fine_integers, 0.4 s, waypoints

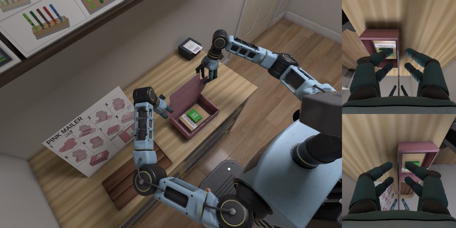R 547 -179 992, 0 35 -94, -100 3 1, 25, tips 19 -21 131, 19 20 131, -19 21 131, -19 -20 131. L 553 93 992, -1 -34 -94, 100 -2 -1, 25, tips 18 21 131, 19 -21 131, -19 -21 131, -19 21 131. Base. Camera 177 306 1774, 38 -25 -89, -67 -74 -8
54688,-17931,99238,-20018,20583,3655,2506,1876,-2082,13123,1857,2044,13102,-1857,2060,13088,-1857,-2045,13077,55291,9264,99196,20579,20151,-3667,2513,1839,2058,13092,1857,-2075,13120,-1857,-2074,13122,-1857,2069,13122,0,0,0

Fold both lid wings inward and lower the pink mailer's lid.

54709,-17932,99240,-20017,20586,3663,1090,1875,-1247,13127,1857,1261,13106,-1857,1335,13089,-1857,-1420,13079,55327,9263,99200,20575,20151,-3669,1096,1839,1224,13096,1857,-1291,13123,-1857,-1289,13125,-1857,1279,13124,2,-12,-2
